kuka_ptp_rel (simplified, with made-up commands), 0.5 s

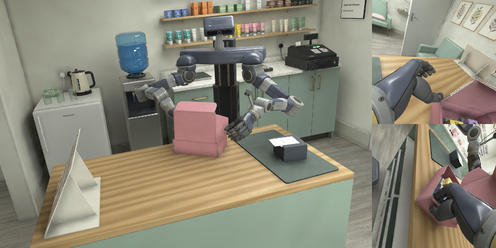R joints 49 76 -82 93 99 -65 -60, 492 -111 918, 25 2 -97, -6 100 0, 3, tips 16 41 121, 20 60 124, 4 59 123, -13 57 121, -28 59 110. L joints 60 59 -74 92 64 -33 64, 629 172 1005, 36 -82 -44, -93 -37 -7, 61, tips 14 -10 124, 21 -86 125, 4 -86 125, -13 -86 122, -28 -89 109. Torso joints 528. Base. Camera 1919 463 1555, -87 -34 -35, -33 94 -8

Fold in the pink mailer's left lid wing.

R: GRIP(0.0)
L: PTP_REL {A1 -4.66, A2 4.36, A3 -1.20, A4 -4.25, A5 21.88, A6 -1.89, A7 -19.24}
L: SET_thumb({thumb_x 0.9, thumb_y -0.6, thumb_z 0.0})
L: SET_index({index_x 0.0, index_y 2.1, index_z 0.0})
L: SET_middle({middle_x 0.1, middle_y 2.0, middle_z 0.2})
L: SET_ring({ring_x 0.0, ring_y 2.0, ring_z 0.0})
L: SET_little({little_x 0.0, little_y 2.0, little_z 0.0})
